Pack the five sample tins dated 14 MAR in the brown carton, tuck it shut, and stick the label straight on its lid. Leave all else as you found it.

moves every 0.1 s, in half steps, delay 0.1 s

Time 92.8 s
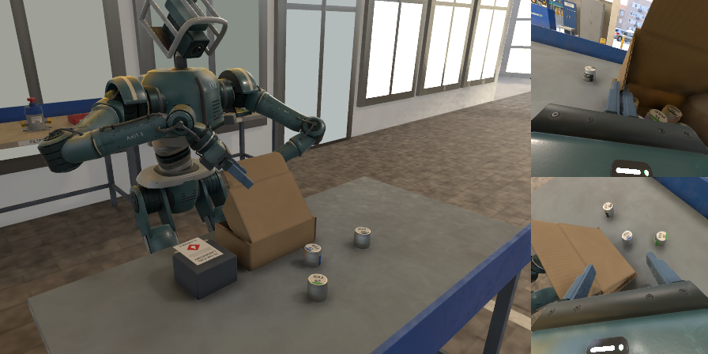C520 R490589485567573515526496403090e381569475 L521621527567503426426498433002e542587601

R523492536505468523500
R523492536507470525500
R522494535507470525500
R526494540505468523500e582472512
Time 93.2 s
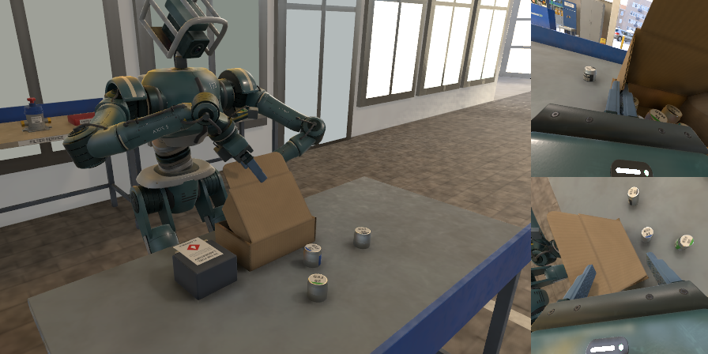C520 R495587492548582532547506412090e397565474 L521621527567503426426498433002e542587601

R531496546504470522500
R540506551503480517500
R542514552503488510500
R529512532501494506500
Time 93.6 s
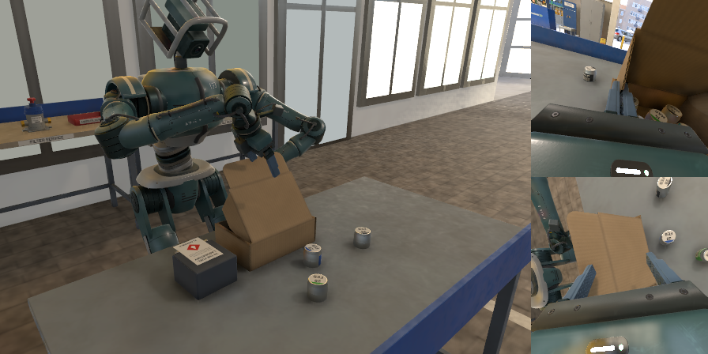C520 R502587502527586543562518424090e414561478 L521621527567503426426498433002e542587601

hold
R502500501
hold
R496502502
